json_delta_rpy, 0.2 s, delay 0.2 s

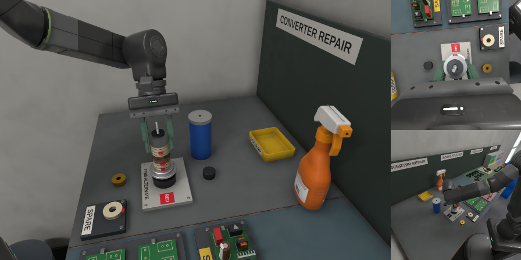R 516 -106 1059, -26 -34 -91, -79 62 0, 44. Base. Camera 212 -501 1434, 61 56 -56, 66 -75 -4

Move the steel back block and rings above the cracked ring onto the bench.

{"arm": {"position": {"x": 0.3, "y": 0.0, "z": 26.9}, "grip": 0.32}}
